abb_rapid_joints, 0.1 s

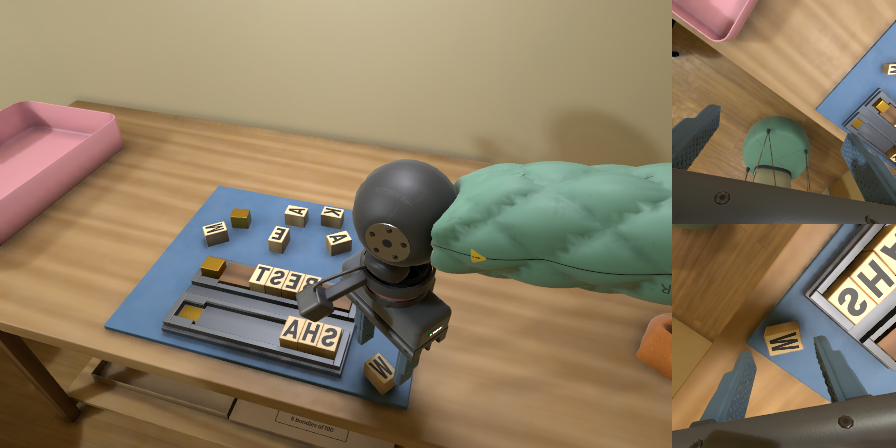R joints 34 65 -69 119 -125 74 -64, 534 -352 869, 0 0 -100, 88 48 0, 54. L joints 72 39 -78 105 -104 94 -116, 754 115 1126, 0 0 -100, 0 -100 0, 110. Torso joints 896. Camera 271 -253 1305, 74 -12 -66, -15 -99 1
T_ROB_R: MoveAbsJ [33.5,65.3,-68.7,119.1,-125.2,73.8,-64.2], vmax, fine, tool0;
T_ROB_R: g_MoveTo 53.7;
T_ROB_L: MoveAbsJ [71.7,38.5,-77.9,104.9,-103.9,93.9,-115.6], vmax, fine, tool0;
T_ROB_L: g_MoveTo 110.0;
Set_torso [896.1];

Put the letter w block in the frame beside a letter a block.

T_ROB_R: MoveAbsJ [33.4,65.3,-68.8,119.0,-125.3,73.6,-64.1], vmax, fine, tool0;
T_ROB_L: MoveAbsJ [71.8,38.5,-77.9,105.0,-103.9,94.0,-115.5], vmax, fine, tool0;
